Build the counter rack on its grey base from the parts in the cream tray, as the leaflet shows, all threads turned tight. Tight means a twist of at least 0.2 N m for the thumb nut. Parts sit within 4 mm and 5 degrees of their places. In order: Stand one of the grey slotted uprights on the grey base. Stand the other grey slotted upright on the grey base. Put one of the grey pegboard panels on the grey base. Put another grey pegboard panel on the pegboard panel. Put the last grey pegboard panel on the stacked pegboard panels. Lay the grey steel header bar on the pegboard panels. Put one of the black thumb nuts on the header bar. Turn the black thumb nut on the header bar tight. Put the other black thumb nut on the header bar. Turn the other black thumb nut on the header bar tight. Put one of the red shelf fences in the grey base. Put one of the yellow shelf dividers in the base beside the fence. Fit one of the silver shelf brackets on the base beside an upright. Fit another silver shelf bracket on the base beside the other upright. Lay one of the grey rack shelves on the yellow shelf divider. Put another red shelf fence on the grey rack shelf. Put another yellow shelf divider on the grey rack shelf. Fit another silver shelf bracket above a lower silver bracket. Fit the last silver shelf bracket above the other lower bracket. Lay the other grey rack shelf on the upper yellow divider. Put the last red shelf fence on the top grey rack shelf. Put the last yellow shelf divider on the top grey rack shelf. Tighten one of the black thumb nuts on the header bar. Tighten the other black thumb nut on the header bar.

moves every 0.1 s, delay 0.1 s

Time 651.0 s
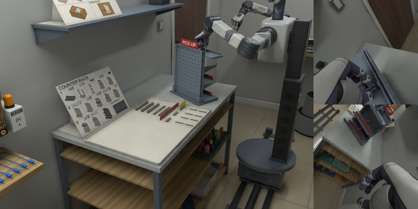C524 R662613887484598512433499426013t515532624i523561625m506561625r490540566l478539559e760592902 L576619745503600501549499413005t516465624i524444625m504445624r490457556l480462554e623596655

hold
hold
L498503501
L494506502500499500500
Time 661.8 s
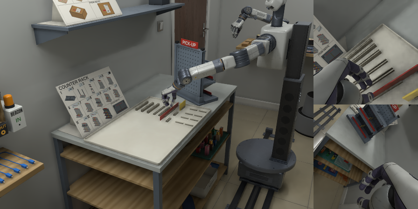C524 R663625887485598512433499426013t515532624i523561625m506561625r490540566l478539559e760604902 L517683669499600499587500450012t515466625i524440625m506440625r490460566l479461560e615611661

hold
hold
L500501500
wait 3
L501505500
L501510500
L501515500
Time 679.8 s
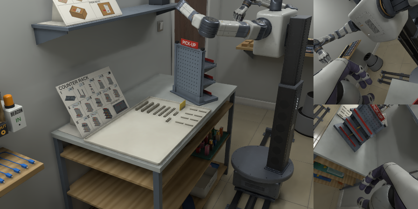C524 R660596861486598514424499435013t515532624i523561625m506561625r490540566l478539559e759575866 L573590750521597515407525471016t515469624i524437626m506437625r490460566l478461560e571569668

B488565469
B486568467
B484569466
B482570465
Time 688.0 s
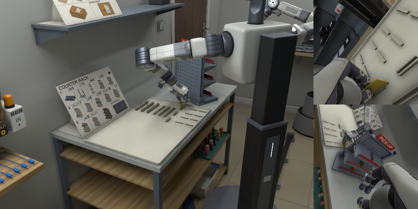C524 R652596738494598519403499477013t515532624i523561625m506561625r490540566l478539559e740575694 L538688684513597523413500549000t515460624i523447626m506446625r491460558l479461553e484600625

L500491500
L500486500
L499486500t502482492r500498499l500499499
L499488500e498492499
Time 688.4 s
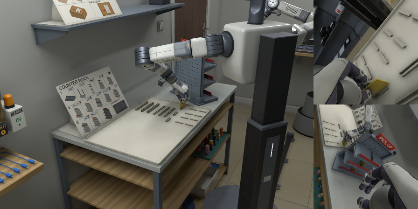C524 R652596738494598519403499477013t515532624i523561625m506561625r490540566l478539559e740575694 L538684684513597523413500549000t514460624i523447626m506446625r490459557l479460552e484598624

L500493500
hold
hold
hold
hold
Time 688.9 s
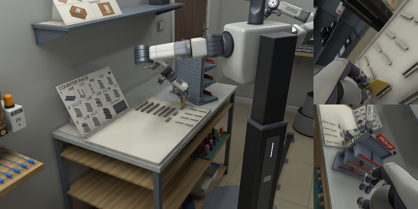C524 R652596738494598519403499477013t515532624i523561625m506561625r490540566l478539559e740575694 L538681684513597523413500549000t514460624i523447626m506446625r490458556l478459551e483596624

hold
hold
L500501500
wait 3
Lt502482493l501501502
hold
hold
Lr500499499l501501501
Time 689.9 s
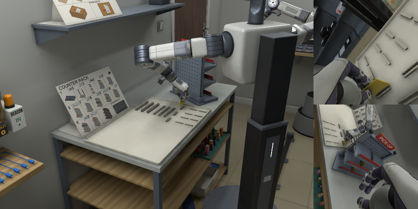C524 R652596738494598519403499477013t515532624i523561625m506561625r490540566l478539559e740575694 L538682684513597523413500549000t514460624i523448626m506446625r490457556l479460552e483596624

Lt503482493
Ll501501501
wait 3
L504498499499499500500
L509495497499497500500
L518490495497493501500
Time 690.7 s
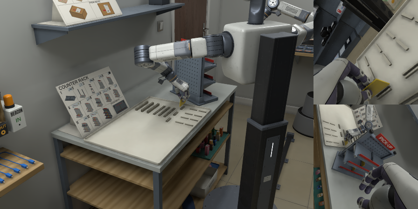C524 R652596738494598519403499477013t515532624i523561625m506561625r490540566l478539559e740575694 L539681684512597522413500549000t514460624i523448626m506446625r490457556l479461553e483596624

L526484493496489502500
L535476494494485503500
L540470495494483503500e499483507
L542467497494481503500
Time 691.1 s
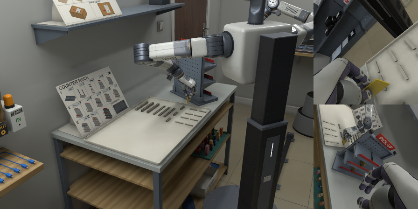C524 R652596738494598519403499477013t515532624i523561625m506561625r490540566l478539559e740575694 L550674681506598518406500534000t514460624i523448626m506446625r490457556l479461553e483594624

L542465500494480504500
L540463503495480504500
L538461506496480504500
L535461509497479504500
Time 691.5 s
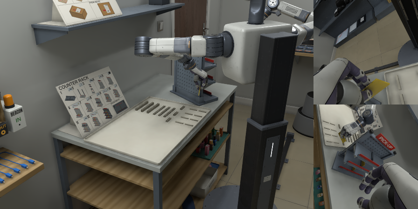C524 R652596738494598519403499477013t515532624i523561625m506561625r490540566l478539559e740575694 L565660682497599512400496509000t514460624i523448626m506446625r490457556l479461553e484586630

L534460511498479504500
L531461513499479504500e515469531
L529461515499479505500
L526463517499479505500
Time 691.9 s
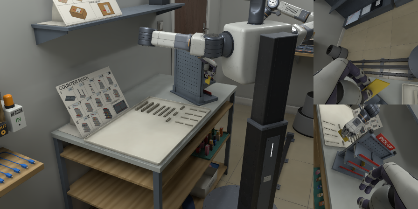C524 R652596738495598519403499477013t515532624i523561625m506561625r490540566l478539559e740575694 L578644686488599508402490481000t514460624i523448626m506446625r490457556l479461553e488576642

L524464518500479504500
L521465519501479504500
L518467520502479504500
L516469521502479505500
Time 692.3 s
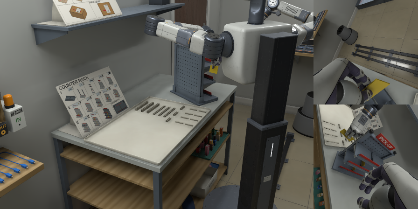C524 R652596738495598519403499477013t515532624i523561625m506561625r490540566l478539559e740575694 L587630693480598503412484455000t514460624i523448626m506446625r490457556l479461553e497564653

L514471522503479505500e527468518
L511472523503479504500e528470515
L508474523504479504500e526472512
L506477522504480504500e524476510
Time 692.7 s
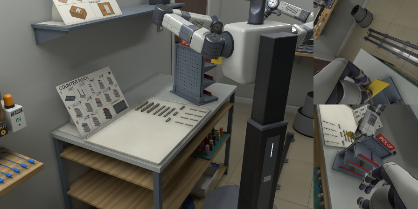C524 R652596738494598519403499477013t515532624i523561625m506561625r490540566l478539559e740575694 L592619702474597500430481431000t514460624i523448626m506446625r490457556l479461553e508552661

L504479523504480504500
L501481523504480503500
L499483523504480503500
L497486523505480503500
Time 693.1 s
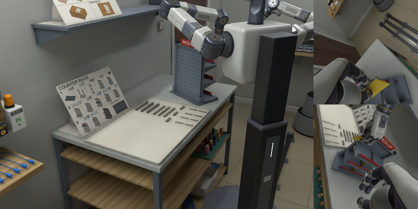C524 R652596738494598519403499477013t515532624i523561625m506561625r490540566l478539559e740575694 L593611710470595498452483414000t514460624i523448626m506446625r490457556l479461553e517544664

L494489523505479503500
L492491523506480503500
L490494522506480503500
L488496522506480502500e516492505
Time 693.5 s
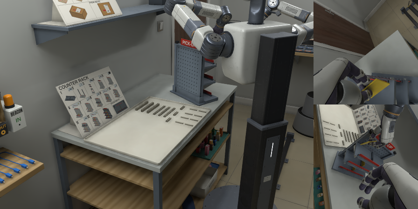C524 R652596738494598519403499477013t515532624i523561625m506561625r490540566l478539559e740575694 L590606719467594495478488403000t514460624i523448626m506446625r490457556l479461553e524539667

L486499522505480501500e514494504
L484501521506480501500
L482504520506480501500
L480506520506480501500
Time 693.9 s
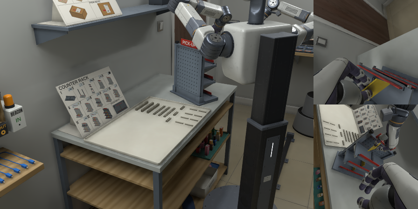C524 R652596738494598519403499477013t515532624i523561625m506561625r490540566l478539559e740575694 L584606728467594493506495400000t514460624i523448626m506446625r490457556l479461553e529537669

L477509520506480500500
L475512519506480500500
L475513518506481500500
L475515517506481499500
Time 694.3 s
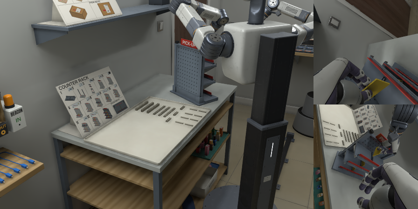C524 R652596738494598519403499477013t515532624i523561625m506561625r490540566l478539559e740575694 L575610735469595492533503406000t514460624i523448626m506446625r490457556l479461553e531540671

L475516515506483499500e501509506
L478517512504486499500
L483517509503490500500
L489518505502493500500
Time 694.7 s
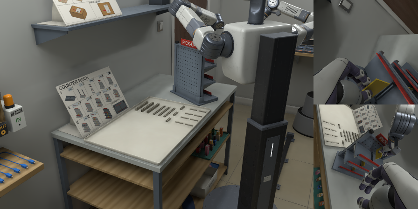C524 R652596738494598519403499477013t515532624i523561625m506561625r490540566l478539559e740575694 L566616741472596492553508415000t514460624i523448626m506446625r490457556l479461553e531543674

L494517502502496500500
L498513500
L500509500
L500504500
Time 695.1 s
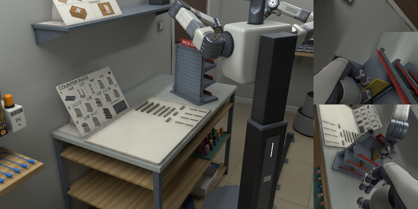C524 R652596738494598519403499477013t515532624i523561625m506561625r490540566l478539559e740575694 L564622742473596493557510418000t514460624i523448626m506446625r490457556l479461553e531547675

hold
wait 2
L501500500499500501500
L501500501498500503500
L501501502497500504500
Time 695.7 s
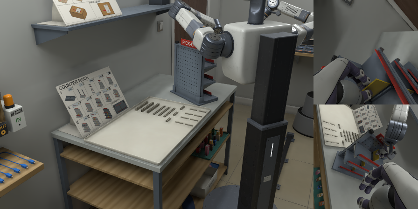C524 R652596738494598519403499477013t515532624i523561625m506561625r490540566l478539559e740575694 L564623742472596492557510418000t514460624i523448626m506446625r490457556l479461553e531548676

L501502502498500504500
L500504501
L500505500
L500505500
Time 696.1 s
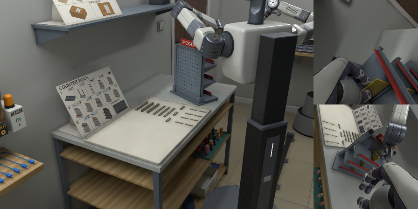C524 R652596738494598519403499477013t515532624i523561625m506561625r490540566l478539559e740575694 L564624743468594490556510418000t514460624i523448626m506446625r490457556l479461553e534549677

L501503500
L501502500500500499500
L500501500501500498500
L499501499502500497500
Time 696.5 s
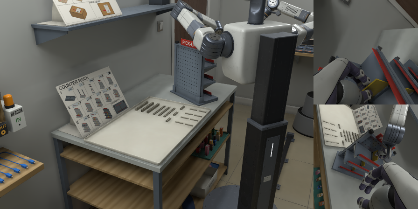C524 R652596738494598519403499477013t515532624i523561625m506561625r490540566l478539559e740575694 L565625743469594490556510418000t514460624i523448626m506446625r490457556l479461553e534550678

L498501499502500497500
L498502499502500497500
L498503499
L499505500e501499500
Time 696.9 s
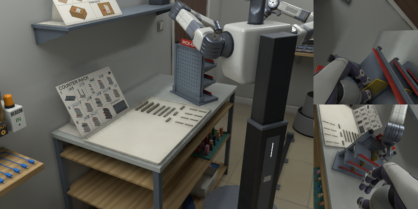C524 R652596738494598519403499477013t515532624i523561625m506561625r490540566l478539559e740575694 L564626742472596492557510418000t514460624i523448626m506446625r490457556l479461553e532550677

L500506500e503499501
L500504500e502500501
Le500502501
hold
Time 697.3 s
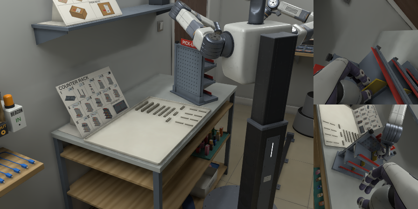C524 R652596738494598519403499477013t515532624i523561625m506561625r490540566l478539559e740575694 L564627742473596493557510418000t514460624i523448626m506446625r490457556l479461553e532550677

hold
Lt501491497i499505498m500504498
Lt500501500i500501500m500501500
Lt500502500i500498500m500498500
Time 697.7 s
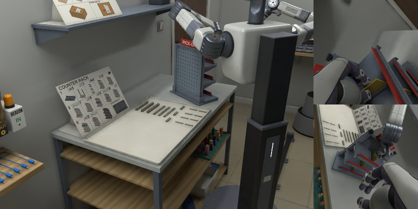C524 R652596738494598519403499477013t515532624i523561625m506561625r490540566l478539559e740575694 L564627742473596493557510418000t514460624i523447626m506446625r490457556l479461553e532550677

Lt500504500i500496500m500496500
Lt501505500i501489501m500493500r500501502l500500502
Lt501505500i500492499r500500504
Lt501503500i500496499m500497500r500501504
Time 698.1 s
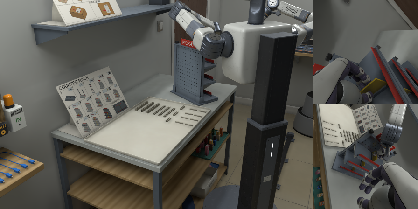C524 R652596738494598519403499477013t515532624i523561625m506561625r490540566l478539559e740575694 L564628742473596492557510418010t514465624i523440626m506441625r490457557l479461554e532550677

Li500500499r500503504l500500502
Lr500503504
L500500500r500501504l500500502
Li500501500r500499503
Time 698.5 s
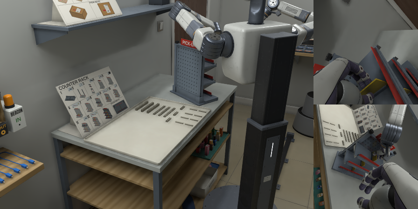C524 R652596738494598519403499477013t515532624i523561625m506561625r490540566l478539559e740575694 L564628742473596493557510418013t515467624i523438625m506439625r490460563l478461557e531550677

Lr500500502l501500502
Lr500500502
Lt500506500i500494500m501494500
L500498500t500514500i500486500m501486500l500500501
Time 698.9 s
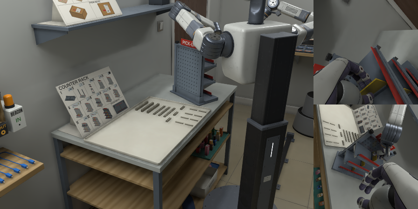C524 R652596738494598519403499477013t515532624i523561625m506561625r490540566l478539559e740575694 L564628742473596493557510418013t515467624i523439625m506439625r490460566l479461559e531550677

L500495500
L500488500
L500483500
L503478500500501500500
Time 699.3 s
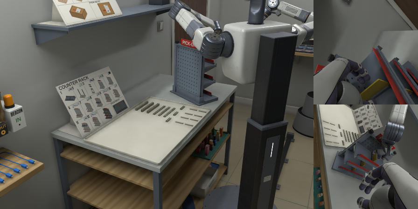C524 R652596738494598519403499477013t515532624i523561625m506561625r490540566l478539559e740575694 L564624742473596493557510418040t515481624i523426625m507425625r490460566l479461560e531548676

L508476499499503499500
L517473498498507498500
L524472495497510497500e503484493
L530469489496514496500e501482491
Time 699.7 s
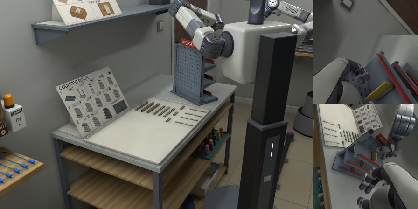C524 R652596738494598519403499477013t515532624i523561625m506561625r490540566l478539559e740575694 L568615742474596493552508415041t515481624i523425625m507425625r490460566l479461560e531545674

L533466483496517495500e497482488
L531464476496519494500e490483484
L527463471497519493500e485484481
L520464467497520493500e479487478
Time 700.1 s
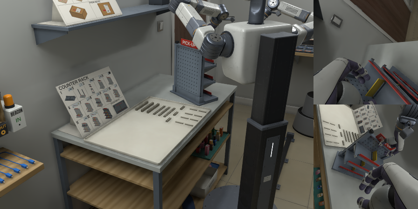C524 R652596738494598519403499477013t515532624i523561625m506561625r490540566l478539559e740575694 L581602734479597493531500405041t515481624i523425625m507425625r490460566l479461560e530538670

L514467465497520493500e475491476
L507473463498520493500e470496474
L501478465499520493500
L495486467499520493500
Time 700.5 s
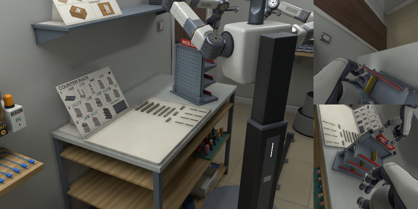C524 R652596738494598519403499477013t515532624i523561625m506561625r490540566l478539559e740575694 L586589720486599495504496400041t515481624i523425625m507425625r490460566l479461560e521534661

L489493470499520494500
L483502475499520494500
L479509481500519494500
L475517487500519494500
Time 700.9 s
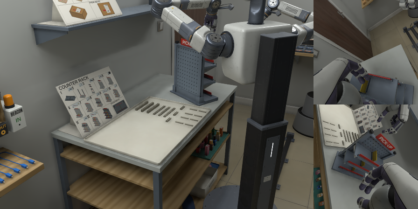C524 R652596738494598519403499477013t515532624i523561625m506561625r490540566l478539559e740575694 L582587709493600498476496403041t515481624i523425625m507425625r490460566l479461560e506539650

L473522491501518495500
L475523496501515496500e474530476
L480521499501511497500
L487515501500507498500
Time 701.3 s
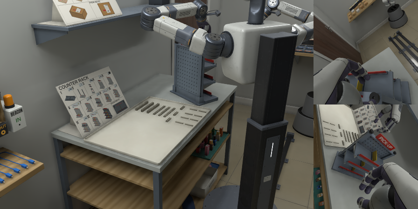C524 R652596738494598519403499477013t515532624i523561625m506561625r490540566l478539559e740575694 L572595706499600500455500411041t515481624i523425625m507425625r490460566l479461560e493553640

L492510501500504499500
L496504502
L499502501
hold
